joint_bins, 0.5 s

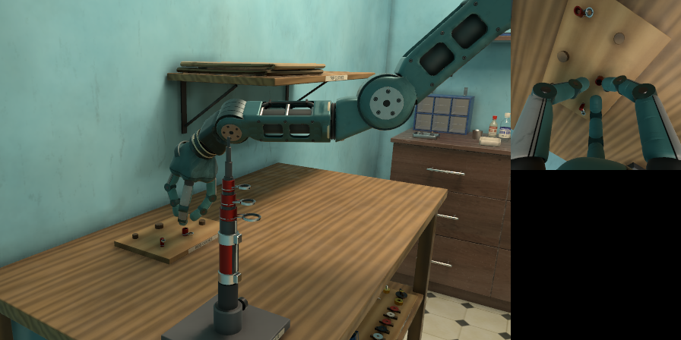R joints -17 37 51 -28 -39 -145, 675 135 59, 24 -2 -97, -97 7 -24, 21, tips 0 -20 152, 16 9 152, -16 9 152. Torso joints 731. Base. Camera 144 834 378, 45 -86 -25, -88 -47 2

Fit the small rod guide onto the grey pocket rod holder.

128 137 89 106 153 155 34 128 130 128 127 127 128 129 128 128 128 128 128 128
